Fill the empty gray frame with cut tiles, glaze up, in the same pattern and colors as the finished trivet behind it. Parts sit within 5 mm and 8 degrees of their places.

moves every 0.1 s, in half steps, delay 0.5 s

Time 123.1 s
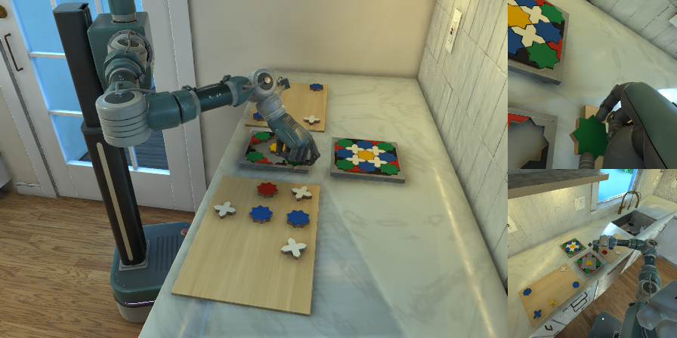C534 R524640460499600500584501446026t516519607i516575608m506545563r490542556l478541551e432590430

R497506503
hold
hold
hold
hold
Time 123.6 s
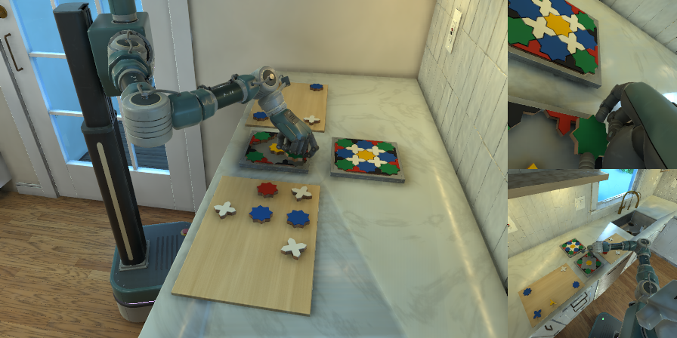C534 R526645474499600500585501447026t516519607i516575608m506545563r490542556l478541551e441592433

R497500500
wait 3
R499500499
R500502497500498497500
R499506499
R497508500
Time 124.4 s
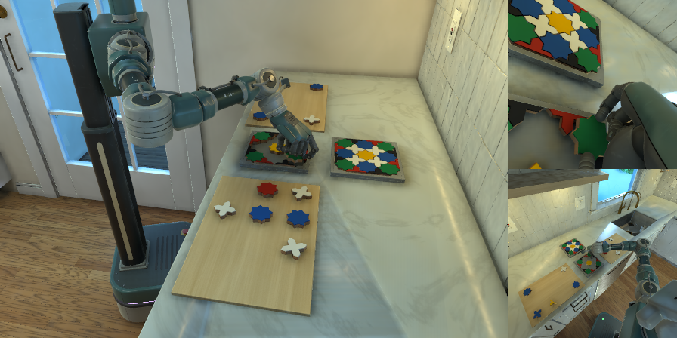C534 R526646474499600500585501447026t516519607i516575608m506545563r490542556l478541551e441593433

R499510501
R499510501
R497508503
R497506503t501504499i501495499
Rt500501500i500498500
R499500501t500499500i500501500
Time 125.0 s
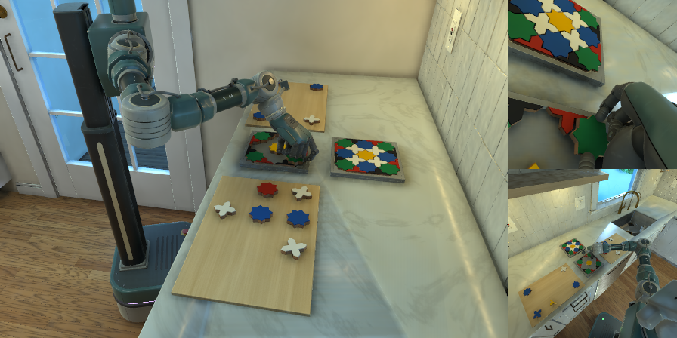C534 R526648474500600500585500448026t516519607i516575608m506545563r490542556l478541551e440593433

hold
Rt499498500i500503500
Rm500500501r500500501l500500501
Rt500498500m500499505r500500503
Rm500500506r500499503l500498505
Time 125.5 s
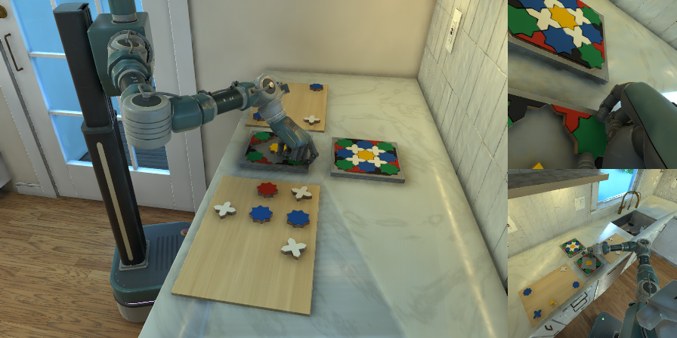C534 R526650474500600500585500448026t517519607i516575608m506545563r490542556l478541551e440593433

Rt500499500m500500506r500498507l500499503
Rm500500506
Rl500500502
Rr500500502
Rm500500501r500500502
Rl501500502
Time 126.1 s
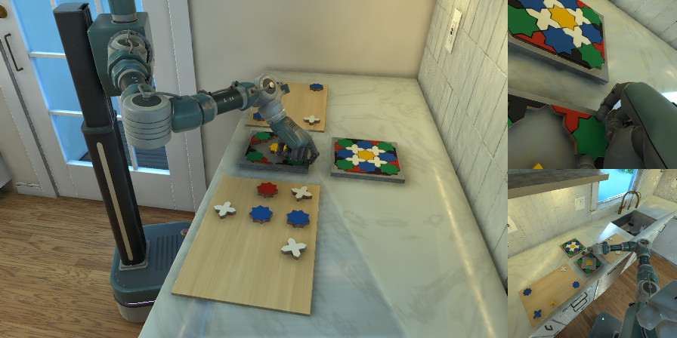C534 R526650474500600500585500448030t516516607i516577608m506544568r490542559l478540554e440593433

R497488500m500500501
R497476497t500502500i500497500l501499502
R495462482t500505500i500495500
R493456464t501505500i500495500
R492460441i500499500
R491470427t500502499i500498499m500500499
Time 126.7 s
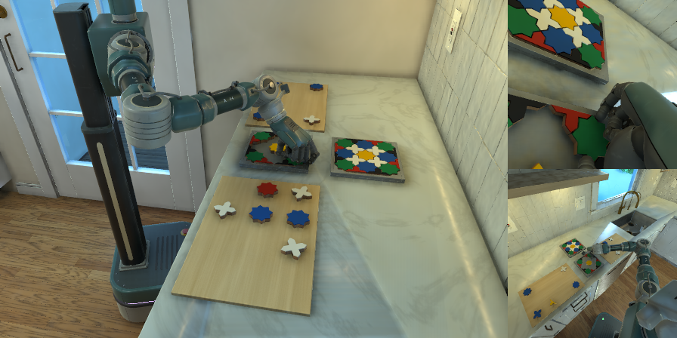C534 R526650474500600500585500448030t516516607i516577608m506544573r490540566l478540558e440593433

R489482411t500500499i500499500m500500501
R490490401t500498500m500499500
R488494394t500501500i500497500m500500499r500500499l500500499
R488498394t500501500i500499500m500500499r500500501l500500501
R488498394499502501500t500504499i500497499r500500499l500500499
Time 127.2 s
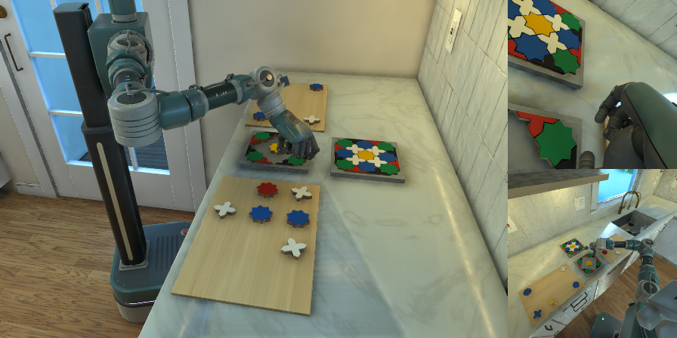C534 R525641464500600500585500448023t517521607i516573608m506544574r490540566l479539559e435591431

R488498394t501501500i500501500m500500501r500500501l500500501
R488498394
R488500394
R488504394t500499500e487504496
R488506397
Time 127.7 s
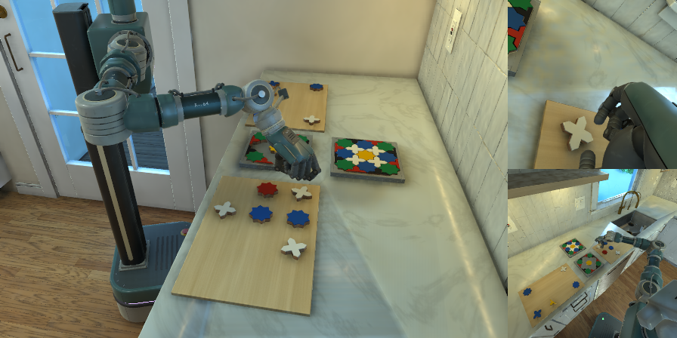C534 R522639437500600500585500448020t516522606i517570607m506544573r490540566l479539559e421588427

R490510410
R491516424
R492518444
R494518459
R496514480
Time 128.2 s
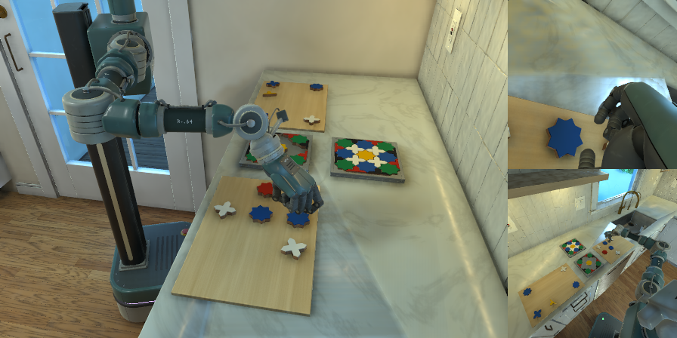C534 R520640408500600500585500447020t517522606i517571607m506544574r490540567l479539560e415587427

R498510496
R499506504
hold
hold
hold
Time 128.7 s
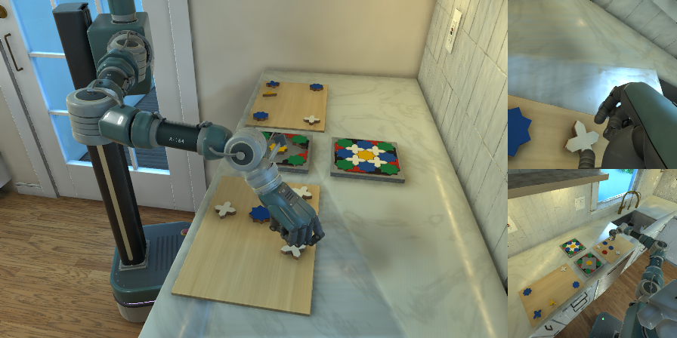C534 R518644391500600499585500447020t517522606i517571607m506544574r490540567l479539560e416587427

R497508500501500499500
R496518499
R497522500
R497520503t500503500i500497500
R497514503t500505500i500495500
R497506503
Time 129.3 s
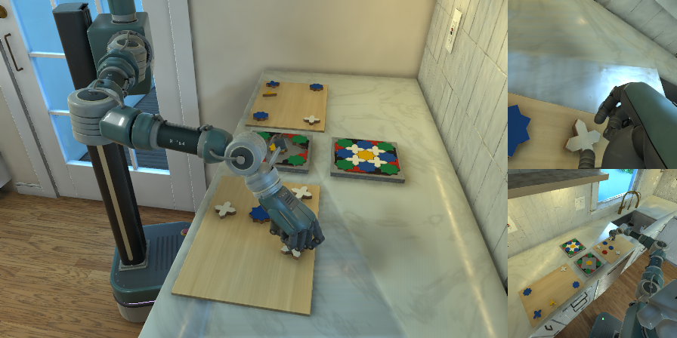C534 R518645391500600499585500447020t517522606i517571607m506544574r490540567l479539560e417587427

Rt500503500i500495500
R499500504t500499500i500499500
Rt500501499i501497498m500500499r500500498l500500499
Rt500504498i501495497m500500497r500500497l501500497
Rt500503499i500497499
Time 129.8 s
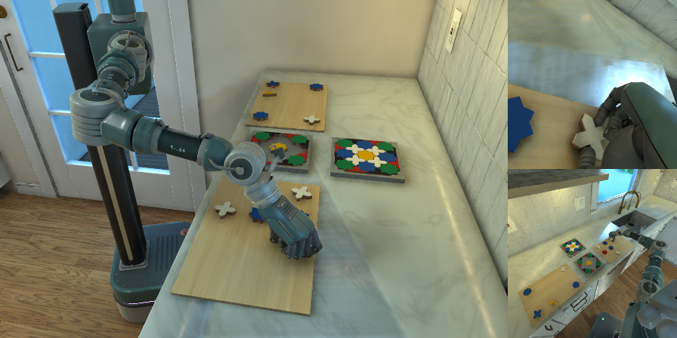C534 R518651391500600500585500447016t517525606i517568608m506544574r490540567l479539560e417587427

Rt500501500i500498500m500500497r500500497l501501497
R499498501m500500497r500500497l500500498
R499490501m500500497r500500497l500500498
R497480506500498500500m500500497r500501498l500501498
R495462523500492500500
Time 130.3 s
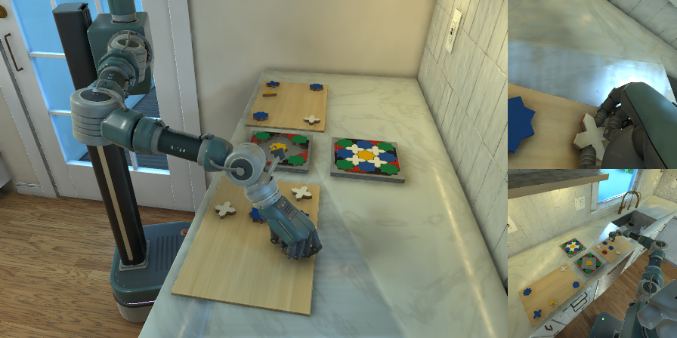C534 R518651391500600500585499447015t517526606i517567607m506544572r490540564l479539558e417588427

R492448544500488500500
R490450564500482500500
R489464577500476500500
R489478593500470500500
R489488607500468500500t500501499i500497499r499501499e477504498
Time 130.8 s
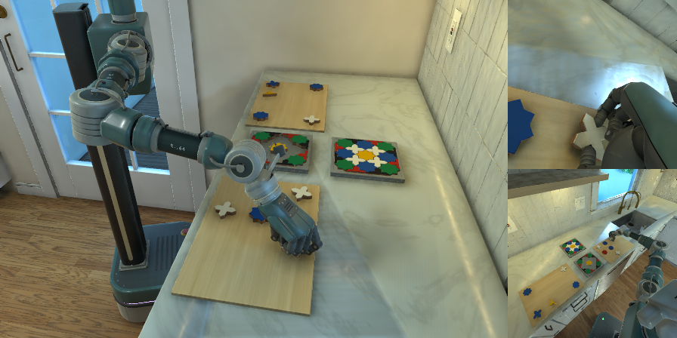C534 R518648391500600500585500448015t517526607i517567608m506544568r490540560l479540554e417587427

R488494614501466501500i500498499
R490496612501466501500t500500499m500500499
R488498611500466500500t500501499
R488500611500466500500i501497499m500501498r500501499l500500499
R488500614501466501500t501503499i501496498m500501498r500501498l500501498
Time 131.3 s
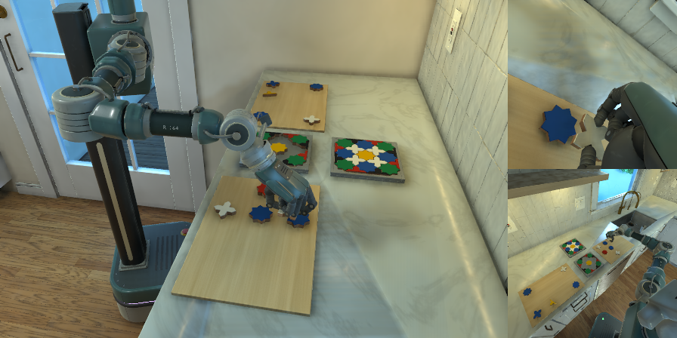C534 R516639411501600499594499466015t517526607i517567608m506544567r490541560l479541554e410585427

R488500614501466501500m500501498
R490498612501466499500t500501499i500498499r500501498
R490498612501466499500t500502499i500497499
R490500612501464501500t500500499i500498499m500500501r500499500
R488502611501464501500r500499501l501499501
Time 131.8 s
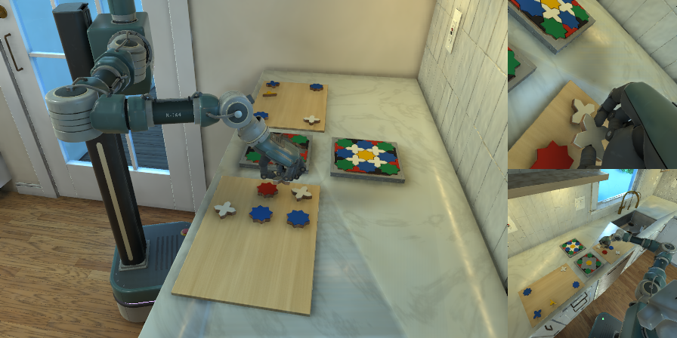C534 R514639440500600499600500497015t517526606i517567608m506544566r490542559l478541553e407586427

R488504611500466500500m500499502r500499502
R488508611500468500500
R489514598500470500500
R491520581500474500500
R493522561501482499500
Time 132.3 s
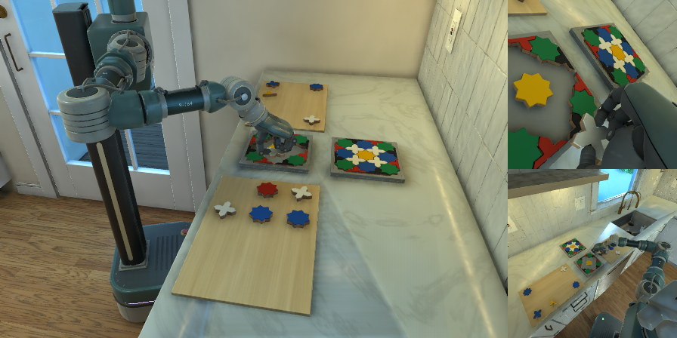C534 R512639470500600500596500528015t518526606i517567607m506545565r490542557l478542552e413586427

R495522544501488499500
R496518526
R496514510500496500500
hold
hold
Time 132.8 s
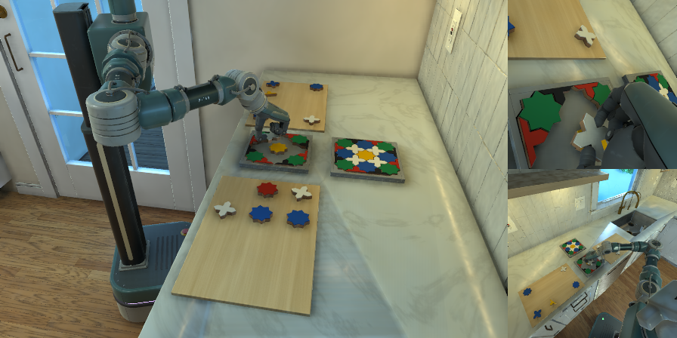C534 R510643495500600500585500553015t518525606i517567607m506544566r490541559l479541553e425589428

R499498501
hold
hold
R497504503
R497508503
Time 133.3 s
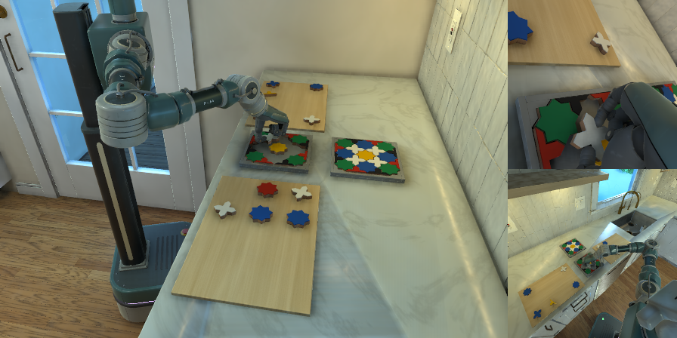C534 R509647499500600500582500557015t518525606i517567607m506544566r490541559l479541553e429590429

R497512503
R499514501
R499512501
R499510501i500499500l500500501
Rl500500501
R497502503t500499500i500501500l500500499
Rt500498500i500501500l500500499
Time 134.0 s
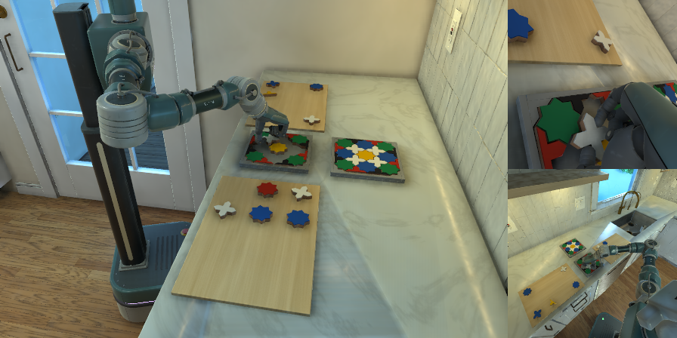C534 R509648499500600500583500556015t518525606i517567607m506544566r490541559l479541553e429591429

Rt500498500i500502500
hold
Ri500502500m500500503r500500502l501499502
Rm500500505r500500503l501498503
Rt499500500m500500506r500500504l501498503
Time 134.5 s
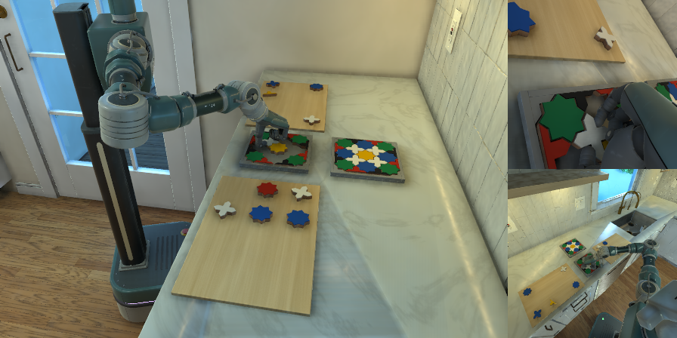C534 R510651499500600500583500556015t518525606i517567607m506544566r490542559l478541554e430591429

Rm500500505l501499503
Rr500500502l500500502
Rr500500502l500500502
R496488502
R499476499t500499500i499502500l500500501
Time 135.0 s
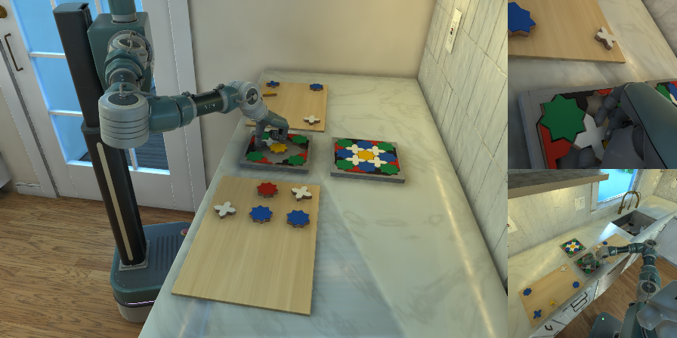C534 R510651499500600500583500556019t518523606i517570607m506544570r490541561l479539555e430591429

R504462484500502500500r500499501l500501501
R508456467500506500500
R512460448500508500500r500499501
R517468437500510500500
R521478424500512500500
R523486415500512500500
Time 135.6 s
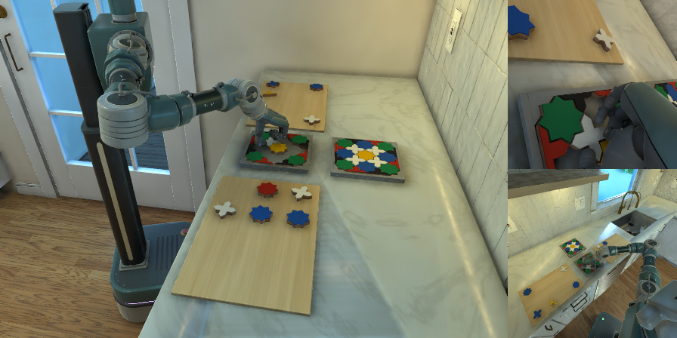C534 R510649499500600500583500556019t517523606i517570607m506544574r490541565l479538558e429591429

R526494410500512500500
R526498410499514499500e484502496
R524500408497514500500e491504498
R524500408499514501500e497502497
R526502410500514500500e501500499
